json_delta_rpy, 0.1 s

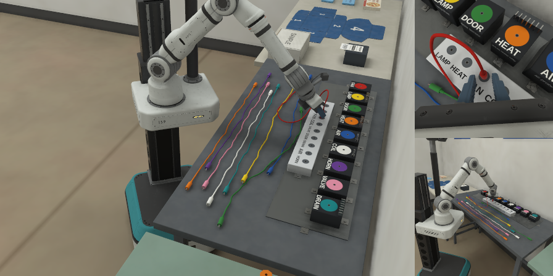R 378 558 69, -6 58 -81, 99 10 0, 29. Base. Camera 1651 -252 994, -78 21 -59, 26 96 0

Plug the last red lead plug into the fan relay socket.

{"arm": {"position": {"x": 0.9, "y": -8.1, "z": 13.6}}}
